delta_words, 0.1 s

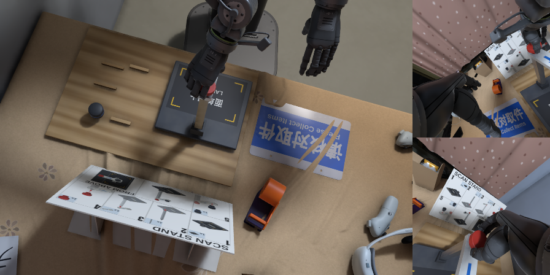R 79 834 385, 1 100 1, -56 1 -83, 31, tips 11 17 104, 18 61 105, 3 60 105, -11 55 102, -23 56 92. L 286 766 448, 0 100 0, 8 0 100, 81, tips 13 10 103, 18 -89 104, 3 -90 105, -11 -90 102, -24 -88 86. Base. Camera 1164, 9 95 30, 100 -9 0

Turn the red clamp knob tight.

R right 1 up 1 near 1 cw 18 tipleft 1 close 15t505524493i499487497m501492498r500500500l500500500 L right 1 near 1 tipaway 0 B500500500
